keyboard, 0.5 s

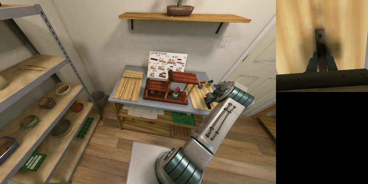R 660 697 524, 2 100 9, 98 0 -18, 21. Base. Camera 721, 0 73 69, 100 0 0

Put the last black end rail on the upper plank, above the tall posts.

> a13 r55 w4 k1 j1 x21
